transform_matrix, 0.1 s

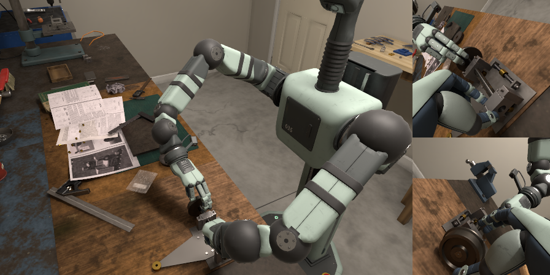R 507 63 959, 0 31 -95, -17 94 31, 68, tips 12 0 104, 20 81 105, 5 80 105, -8 34 55. L 518 206 946, 0 0 -100, 1 100 0, 6, tips 13 -25 104, 13 -49 105, 5 -38 53, -9 -37 46. Base. Camera 711 519 1544, -36 -71 -60, -90 45 0
right matrix: -0.986 -0.166 -0.003 0.507 -0.159 0.937 0.310 0.063 -0.049 0.307 -0.951 0.959; gripper: 0.068; thumb: 0.012 0.000 0.104; index: 0.020 0.081 0.105; middle: 0.005 0.080 0.105; ring: -0.008 0.034 0.055
left matrix: -1.000 0.009 0.000 0.518 0.009 1.000 -0.001 0.206 0.000 -0.001 -1.000 0.946; gripper: 0.006; thumb: 0.013 -0.025 0.104; index: 0.013 -0.049 0.105; middle: 0.005 -0.038 0.053; ring: -0.009 -0.037 0.046
base: 0.000 0.000 0.000

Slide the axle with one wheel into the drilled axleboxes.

right matrix: -0.986 -0.166 -0.003 0.507 -0.159 0.937 0.311 0.062 -0.049 0.307 -0.950 0.959; gripper: 0.067; thumb: 0.013 -0.001 0.104; index: 0.020 0.079 0.105; middle: 0.005 0.079 0.105
left matrix: -1.000 0.009 0.000 0.517 0.009 1.000 0.001 0.206 0.000 0.001 -1.000 0.946; gripper: 0.000; thumb: 0.017 -0.054 0.092; index: 0.018 -0.024 0.093
